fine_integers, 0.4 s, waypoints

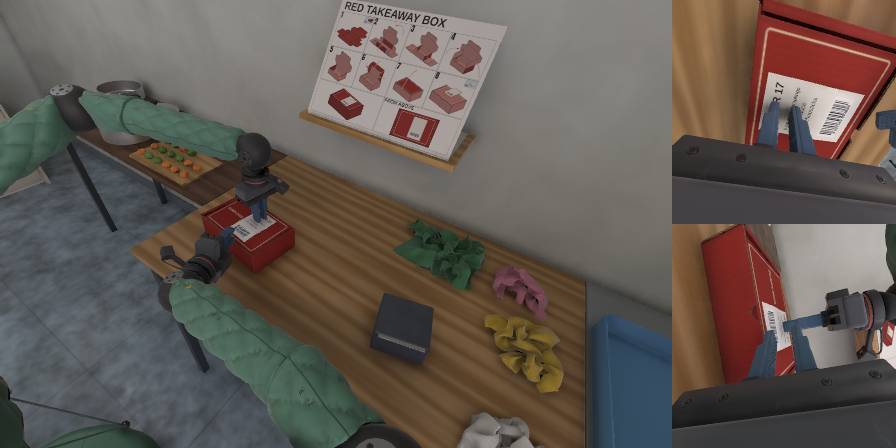R 676 -19 902, 85 50 -16, 17 3 99, 20. L 792 4 886, 0 0 -100, -100 -1 0, 13. Base. Camera 395 -571 1475, 60 45 -66, 66 -75 8
67561,-1936,90161,10548,17202,15210,2009,79169,417,88622,-22367,22058,78,1334,0,0,0

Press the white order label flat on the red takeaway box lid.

66244,-9849,93647,11499,18726,13809,3310,74946,306,90065,-22424,22101,-50,2709,17,12,13
